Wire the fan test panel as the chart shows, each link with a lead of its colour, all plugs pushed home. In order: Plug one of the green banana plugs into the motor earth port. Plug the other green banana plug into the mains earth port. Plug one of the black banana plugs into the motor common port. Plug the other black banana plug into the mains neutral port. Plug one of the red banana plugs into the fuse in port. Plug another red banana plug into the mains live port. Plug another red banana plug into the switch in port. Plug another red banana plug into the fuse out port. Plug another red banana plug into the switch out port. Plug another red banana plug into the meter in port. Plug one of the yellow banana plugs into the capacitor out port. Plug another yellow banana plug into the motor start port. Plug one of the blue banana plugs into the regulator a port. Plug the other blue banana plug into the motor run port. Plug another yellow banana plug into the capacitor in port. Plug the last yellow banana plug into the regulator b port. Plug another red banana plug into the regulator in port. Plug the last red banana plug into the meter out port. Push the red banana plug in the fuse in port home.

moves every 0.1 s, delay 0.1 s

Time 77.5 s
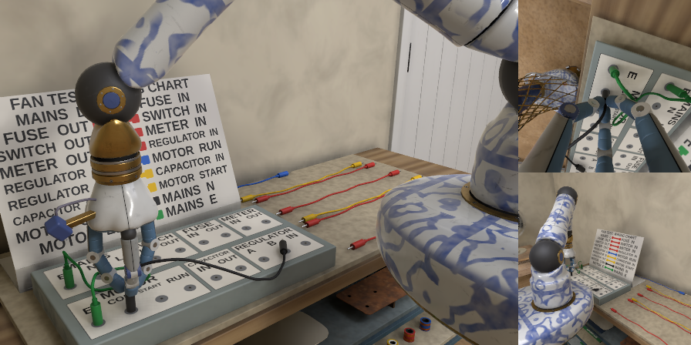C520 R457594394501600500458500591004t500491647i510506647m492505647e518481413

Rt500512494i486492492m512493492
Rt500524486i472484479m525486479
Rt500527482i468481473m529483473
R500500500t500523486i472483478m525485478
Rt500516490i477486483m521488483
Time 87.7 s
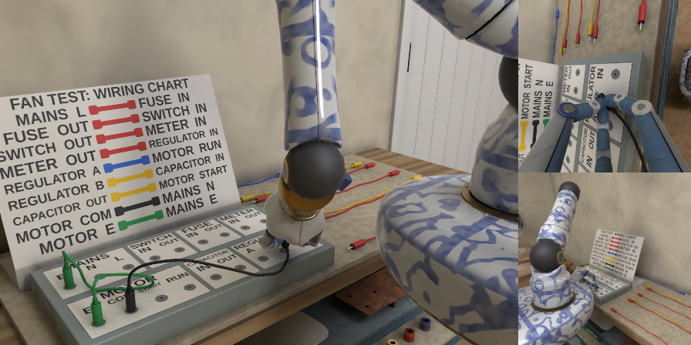C520 R511598434490571569510570429001t500495644i511502645m491502645e522477417

Ri481493488m518493489
Rt500510494
Rt500506495i484495490m514495491
Rt500496499i495501496m504501497
Rt500486502i505507500m493507501
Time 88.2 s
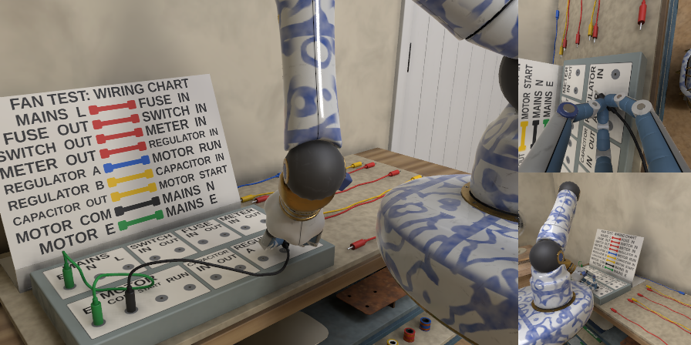C520 R511598434490571569510570429002t500494644i511501645m490502645e522477417

Rt500485503i508509502m491508502
Ri509509503m490508503
Ri505504501m495504501
Ri501501500
hold
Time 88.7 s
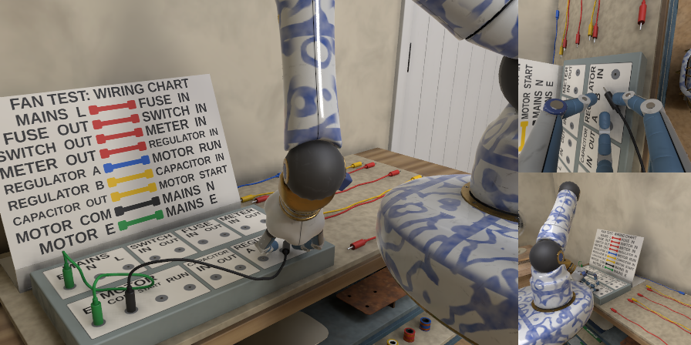C520 R511598434490571569510570429027t500479646i519511646m481511646e522477417

R503497497
R508493492
R508493492
hold
R500500499
hold
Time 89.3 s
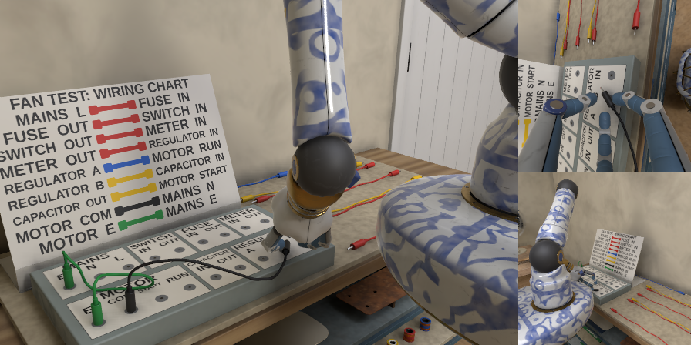C520 R513596432490571569510570429027t500479646i518511646m481511646e523475415

hold
hold
R495503503502510500500
R492507506505519500500
R493511507505518500500m500499500
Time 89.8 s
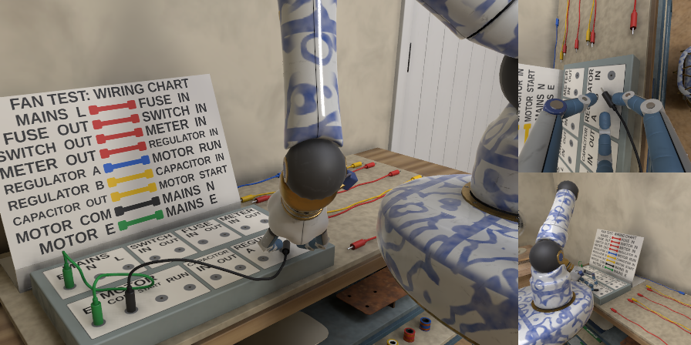C520 R512598433499569572501572431027t500479646i518511646m481511646e521478415

R498512507503511500500t500502500i498499500m502499500
R500510505502505500500t500505500i496498500m504498500
R500506502m504498500
R500504499t500505500i496498500m504498500
Rt500504500i496499500m504499500
